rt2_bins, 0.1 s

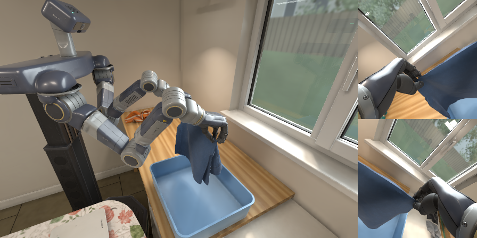R 612 -295 1202, 26 9 -96, 91 31 27, 1, tips 11 33 124, 21 49 125, 1 50 127, -13 47 122, -28 49 110. L 537 -80 1201, 26 9 -96, -91 -31 -28, 1, tips 18 -37 124, 23 -54 126, 4 -51 126, -13 -47 121, -27 -49 109. Base. Camera 437 -789 1542, 8 88 -46, 100 -9 0

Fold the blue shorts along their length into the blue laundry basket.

0 128 128 128 128 128 128 255 128 128 128 128 128 128 128 128 128 128 128 128 128 128 128 128 128 128 128 128 128 254 128 128 128 128 128 128 128 128 128 128 128 128 128 128 128 128 128 128
